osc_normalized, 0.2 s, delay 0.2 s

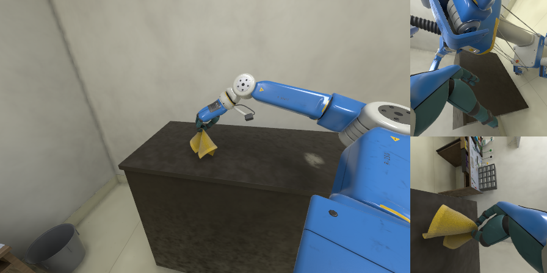R 567 -319 1095, 56 -7 -83, 17 98 3, 0, tips 17 42 121, 21 60 124, 4 42 123. L 299 362 1043, 46 -21 -87, 42 91 0, 95, tips 15 8 124, 21 -102 126, 4 -101 126. Base. Head -32 27. Camera 129 -49 1319, 75 -48 -45, -54 -84 0

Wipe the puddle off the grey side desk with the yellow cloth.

[0.000, -0.007, -0.002, 0.004, 0.000, 0.000, 1.00, 0.000, 0.000, 0.000, 0.000, 0.000, 0.000, 0.000, 0.000, 0.000, 0.000, -0.006, 0.002, 0.005, 0.000, 0.000, -0.98, 0.000, 0.000, 0.000, 0.000, 0.000, 0.000, 0.000, 0.000, 0.000, 0.032, 0.102, 0.061, 0.000, 0.000]
